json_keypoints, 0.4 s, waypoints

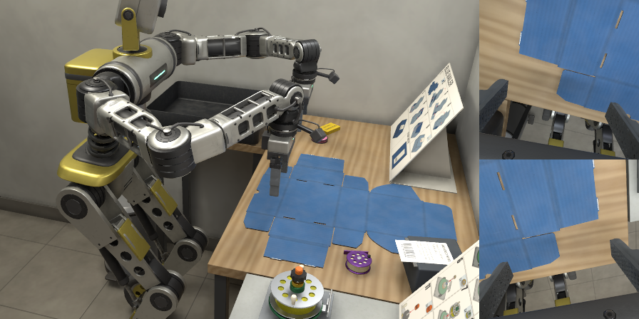R 480 -184 167, 0 -4 -100, 0 -100 4, 110. L 480 185 167, 0 4 -100, 0 -100 -4, 110. Base. Camera 624 -1218 775, -20 86 -47, 97 24 3
{"right": {"points": [480.4, -179.9, 286.8, 480.3, -119.2, 164.5, 480.1, -249.1, 169.2]}, "left": {"points": [480.5, 180.2, 286.7, 480.5, 119.7, 164.3, 480.4, 249.7, 169.2]}, "base": [0.0, 0.0, 0.000]}

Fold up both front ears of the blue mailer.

{"right": {"points": [442.9, -187.9, 218.1, 443.1, -147.0, 96.6, 442.9, -237.0, 99.7]}, "left": {"points": [450.0, 190.9, 216.6, 450.2, 161.4, 95.4, 450.1, 229.2, 97.9]}}
